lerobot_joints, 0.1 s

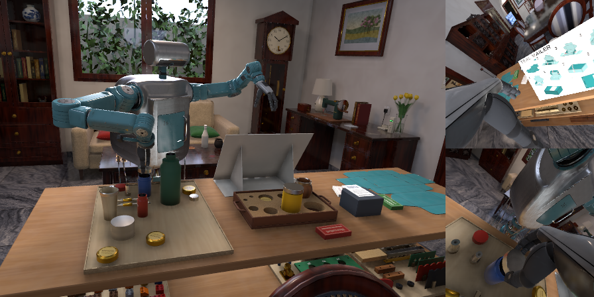R joints 61 84 -60 119 120 -89 -95, 289 -331 951, -1 0 -100, -62 78 0, 47, tips 15 15 124, 24 77 125, 7 78 125. L joints 100 76 -62 113 86 -85 27, 468 360 1151, 0 0 -100, -99 17 0, 96, tips 15 12 123, 23 -106 124, 6 -106 125. Torso joints 296. Base. Camera 1178 -1168 1391, -51 81 -28, 84 54 6
{"right_j1.pos": 60.6, "right_j2.pos": 83.8, "right_j3.pos": -60.4, "right_j4.pos": 119.4, "right_j5.pos": 120.2, "right_j6.pos": -88.8, "right_j7.pos": -95.3, "right_grip.pos": 49, "right_thumb_x.pos": 15.3, "right_thumb_y.pos": 15.2, "right_thumb_z.pos": 124.5, "right_index_x.pos": 23.7, "right_index_y.pos": 76.7, "right_index_z.pos": 125.1, "right_middle_x.pos": 6.7, "right_middle_y.pos": 77.8, "right_middle_z.pos": 125.1, "left_j1.pos": 100.0, "left_j2.pos": 76.4, "left_j3.pos": -61.8, "left_j4.pos": 113.0, "left_j5.pos": 85.6, "left_j6.pos": -84.8, "left_j7.pos": 26.7, "left_grip.pos": 100, "left_thumb_x.pos": 15.2, "left_thumb_y.pos": 12.0, "left_thumb_z.pos": 123.1, "left_index_x.pos": 23.3, "left_index_y.pos": -105.6, "left_index_z.pos": 124.3, "left_middle_x.pos": 6.1, "left_middle_y.pos": -106.2, "left_middle_z.pos": 125.3, "t1.pos": 295.8, "forward.pos": 0.0, "left.pos": 0.0, "turn_left.pos": 0.0}

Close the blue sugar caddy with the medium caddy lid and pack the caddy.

{"right_j1.pos": 60.0, "right_j2.pos": 84.0, "right_j3.pos": -60.7, "right_j4.pos": 119.2, "right_j5.pos": 119.7, "right_j6.pos": -87.7, "right_j7.pos": -96.5, "right_grip.pos": 33, "right_thumb_x.pos": 17.1, "right_thumb_y.pos": 45.2, "right_thumb_z.pos": 117.5, "right_index_x.pos": 21.7, "right_index_y.pos": 61.5, "right_index_z.pos": 122.1, "right_middle_x.pos": 6.6, "right_middle_y.pos": 62.7, "right_middle_z.pos": 121.0, "left_j1.pos": 100.1, "left_j2.pos": 76.4, "left_j3.pos": -61.8, "left_j4.pos": 113.0, "left_j5.pos": 85.6, "left_j6.pos": -84.8, "left_j7.pos": 26.7, "left_grip.pos": 100, "left_thumb_x.pos": 15.2, "left_thumb_y.pos": 12.0, "left_thumb_z.pos": 123.1, "left_index_x.pos": 23.3, "left_index_y.pos": -105.5, "left_index_z.pos": 124.3, "left_middle_x.pos": 6.0, "left_middle_y.pos": -106.2, "left_middle_z.pos": 125.3, "t1.pos": 295.8, "forward.pos": 0.0, "left.pos": 0.0, "turn_left.pos": 0.0}
